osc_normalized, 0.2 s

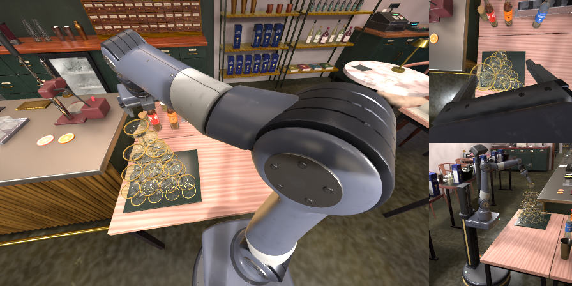R 457 306 490, 50 18 -85, 32 -95 -1, 110. Base. Head -7 48. Camera 19 145 777, 66 -8 -74, -12 -99 0

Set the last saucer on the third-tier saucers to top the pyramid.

[0.049, -0.293, 0.003, 0.004, 0.000, -0.128, -0.99, 0.000, 0.000, 0.000, 0.000, 0.000]
